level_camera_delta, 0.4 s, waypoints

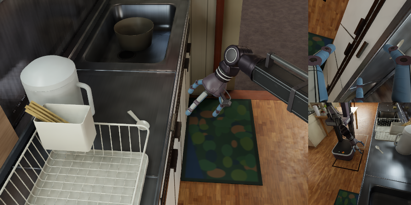R 109 830 1008, -51 86 7, -85 -51 13, 127, tips 0 -72 146, 62 36 147, -62 36 147. Camera 973, -4 62 78, 100 7 0

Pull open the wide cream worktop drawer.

R500607500500500501501t500500501i500500500m500500500
